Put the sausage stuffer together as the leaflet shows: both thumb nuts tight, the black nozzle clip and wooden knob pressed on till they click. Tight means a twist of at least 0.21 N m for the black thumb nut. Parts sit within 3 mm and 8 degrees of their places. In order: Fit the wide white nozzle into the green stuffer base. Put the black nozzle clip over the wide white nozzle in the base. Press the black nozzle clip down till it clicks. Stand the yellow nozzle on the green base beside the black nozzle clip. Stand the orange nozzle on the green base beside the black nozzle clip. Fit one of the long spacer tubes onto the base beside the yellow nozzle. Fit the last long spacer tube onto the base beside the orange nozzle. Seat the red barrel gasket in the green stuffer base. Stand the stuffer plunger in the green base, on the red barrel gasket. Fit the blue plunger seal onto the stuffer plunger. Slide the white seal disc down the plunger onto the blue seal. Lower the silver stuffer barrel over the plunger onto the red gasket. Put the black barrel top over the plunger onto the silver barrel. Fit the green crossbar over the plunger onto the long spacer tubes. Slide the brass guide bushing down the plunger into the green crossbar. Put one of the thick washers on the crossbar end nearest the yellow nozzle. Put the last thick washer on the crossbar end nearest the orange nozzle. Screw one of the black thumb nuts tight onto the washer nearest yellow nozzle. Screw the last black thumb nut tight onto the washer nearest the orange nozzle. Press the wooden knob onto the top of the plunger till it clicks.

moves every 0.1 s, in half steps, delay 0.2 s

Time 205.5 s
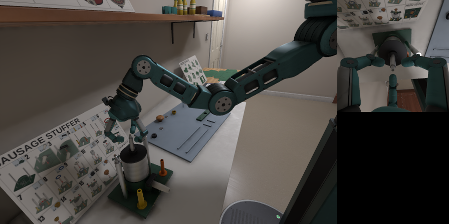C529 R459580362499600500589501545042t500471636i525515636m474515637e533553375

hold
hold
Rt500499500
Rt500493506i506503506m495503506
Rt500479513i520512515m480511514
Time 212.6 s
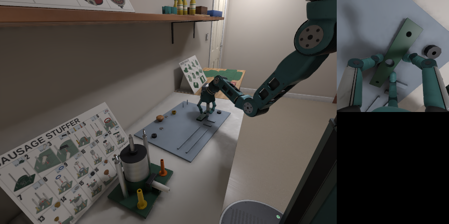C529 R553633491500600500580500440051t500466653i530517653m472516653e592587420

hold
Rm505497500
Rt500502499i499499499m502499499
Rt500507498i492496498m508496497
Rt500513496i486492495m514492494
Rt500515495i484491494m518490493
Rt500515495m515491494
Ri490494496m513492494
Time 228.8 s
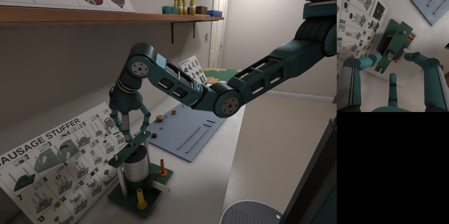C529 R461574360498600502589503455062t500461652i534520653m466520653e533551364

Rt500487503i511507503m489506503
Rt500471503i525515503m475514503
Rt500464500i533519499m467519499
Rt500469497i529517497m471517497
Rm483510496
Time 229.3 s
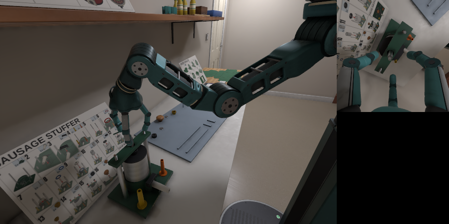C529 R461574360498600502589503455100t500441656i550529656m450529656e533551364

Rt500491498
Ri502501499
Rt500499500
hold
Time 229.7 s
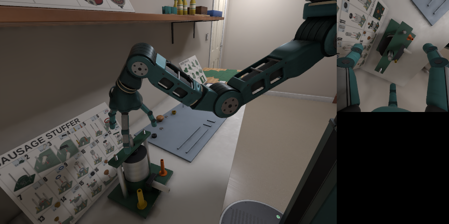C529 R461574360498600502589503455148t500416653i573542653m428542653e533551364

R504496512500502500500t500511500i495497500m505497500
R509492531500506500500t500513500i490495500m510494500
R515488559500510500500i490494500m511494500
R521484584500514500500t500507500i491495500m510494500
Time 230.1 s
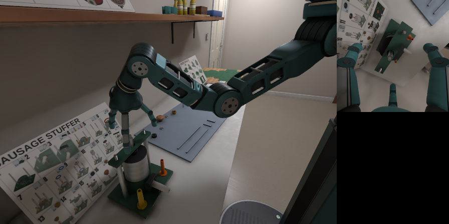C529 R462574362497600502589503454143t500421653i570540653m430540653e533552366

R527486600500518500500t500505500i491495500m510494500
R528490605498520499500t500505500i491495500m510494500
R528498605499520497500t500505500i491495500m510494500
R526502606501522498500t500506500i491495500m510494500
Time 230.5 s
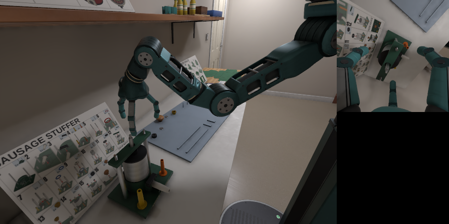C529 R466571379497600502583504445117t500432653i558533653m444533653e534556376

R528508605500522500500t500507500i490494500m510494500
R528510605500522500500t500508500i490494500m510494500
R528512605500522500500t500509500i490494500m510494496
R527514607501522498500t500509499i490494494m510494491
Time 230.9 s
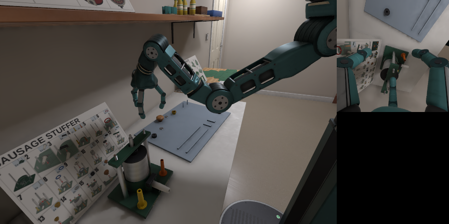C529 R472572401498600502574503432094t500439653i547527653m455526653e536559387

R528516605499522497500t500508500i490494490m510494488
R528516605498522499500t500509500i490494486m509495488
R527516604500522500500t500512493i496498493m504498493
R527518604500522500500t500512490i496498494m503498496
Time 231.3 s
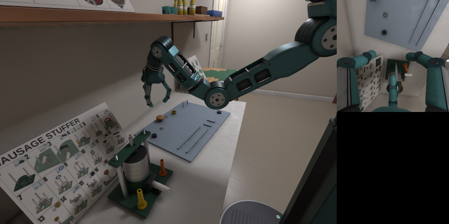C529 R478575423499600501562501422066t500450653i533519646m469518643e539560399

R528518605500524500500t500511486i497498496
R528518605500522500500t500510493i496498497m503498498
R527518604500522500500t500511499i488493493m511493493
R527518604500522500500t500498502i500500499m499500500
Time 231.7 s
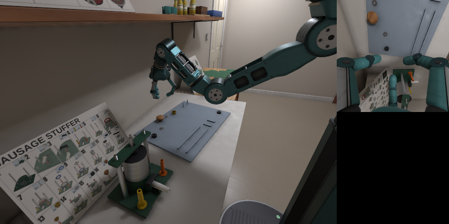C529 R484579445499600500548501412049t500465641i528516637m473516637e542560410

R527518604502522501500t500499497i501501500m498501501
R528518605502522501500t500497497i506503503m494503504
R528516605500522500500t500500497m497502501
R528516605500522500500t500500498
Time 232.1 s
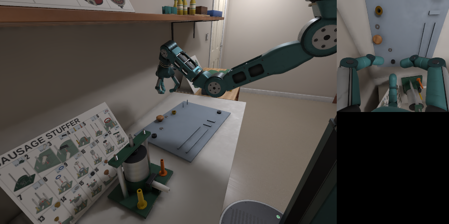C529 R489582467500600500534500406043t500468639i525514635m475514636e545556421

R526514601502520501500
R525512596502518501500
R522508582500514500500
R517506560500510500500
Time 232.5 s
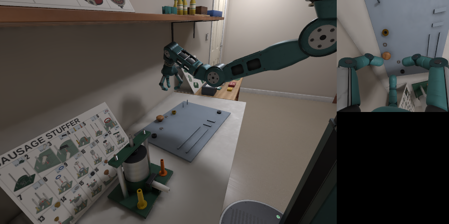C529 R495586488500600500519500402046t500468637i527516637m473516636e548547433

R510502537502506501500
hold
hold
hold
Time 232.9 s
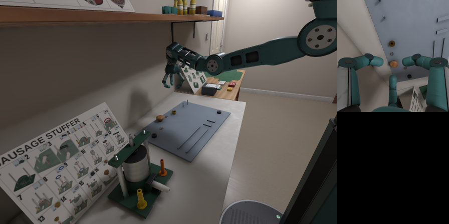C529 R498587500500600499513499401046t500468637i527516637m473516636e548540438

hold
R500504500
R500514500e498512499
R500526500e498526499
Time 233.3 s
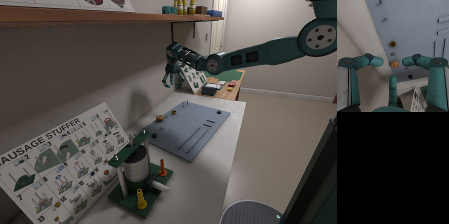C529 R498587499500600500513500401046t500468637i527516637m473516636e548540438

R500538500e500538500
R500548500e500542500
R500546500e500540500
R500542500e500540500
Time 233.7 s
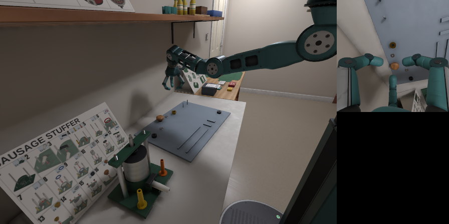C529 R498593499500600500513500401046t500468637i527516637m473516636e548547438

R500538500e498540499
R500538500e498540499
R500540500e498540499
R500538500e498540499
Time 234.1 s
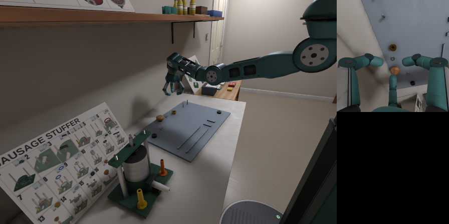C529 R498602499500600500513500401046t500468637i527516637m473516636e548555438

R500540500e500540500
R500540500e498540499
R500540500e498540499
R500540500e498540499
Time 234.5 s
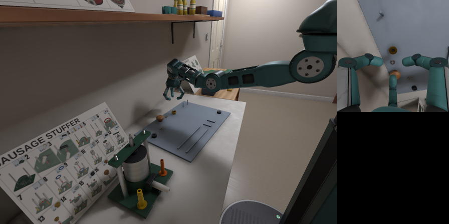C529 R498611499500600500513500401046t500468637i527516637m473516636e548564438

R500538500e498538499
R500538500e498538499
R500536500e498538499
R500532500e497538501
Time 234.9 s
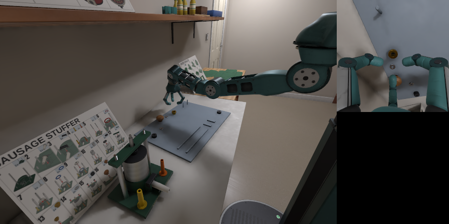C529 R498619500500600500513500401046t500468637i527516637m473516636e548572438

R500520500e497530501
hold
hold
hold
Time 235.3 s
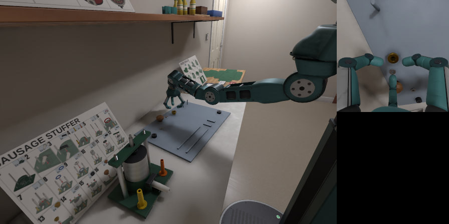C529 R498624500500600500513500401046t500468637i527516637m473516636e548578438

hold
hold
R501524498501502498500i499499499
R503544499t500502499i496498498m503498498
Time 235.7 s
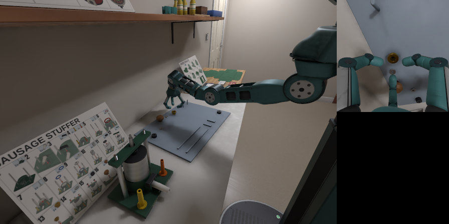C529 R498624500500600500513500401046t500468637i527516637m473516636e548578438

R503548499t500501500i499499500m501499500
R501534503i498499500m502499500
R500524500t500501500i501501501m500500501
R500516500t500501500
